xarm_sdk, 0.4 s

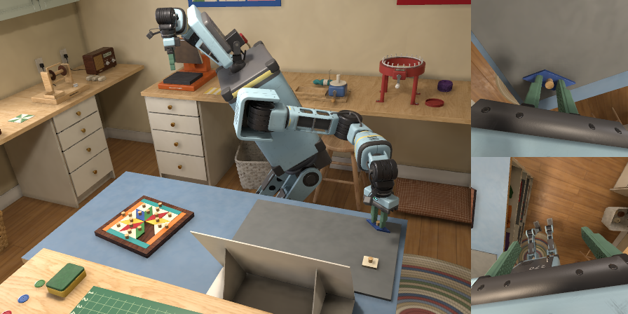R 390 -185 447, 0 0 -100, 0 -100 0, 110. L -273 593 32, 0 0 -100, 41 -91 0, 26. Base. Camera 279 1712 971, -6 -87 -48, -99 11 -8
right.set_servo_cartesian([390.4, -185.0, 447.2, 180.0, 0.0, 0.0])
right.set_gripper_position(850)
left.set_servo_cartesian([-273.3, 592.7, 32.2, 179.9, 0.1, 24.0])
left.set_gripper_position(204)
base.move(0.0, 0.0, 0.0)

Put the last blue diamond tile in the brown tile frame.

right.set_servo_cartesian([390.2, -185.0, 447.5, 180.0, 0.0, 0.0])
left.set_servo_cartesian([-273.4, 592.7, 31.3, 180.0, 0.1, 24.0])
left.set_gripper_position(3)
base.move(0.0, 0.1, 0.0)
